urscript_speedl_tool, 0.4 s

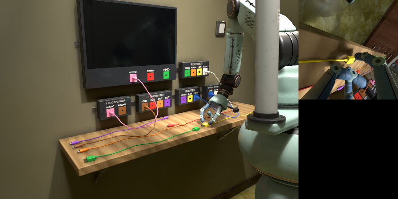R 286 352 1047, -52 78 -36, -64 -63 -43, 38, tips 0 28 102, 23 13 147, -23 13 147. Base. Camera 1171, 0 22 98, 100 1 0

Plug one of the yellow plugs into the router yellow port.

speedl(in_tool([0.001, -0.014, 0.018, 0.00, 0.00, 0.00]), a=5)
rq_move(186)
set_thumb([0.000, 0.000, 0.000])
set_index([0.000, 0.000, 0.000])
set_middle([0.000, 0.000, 0.000])
set_base([0.000, 0.000, 0.000])
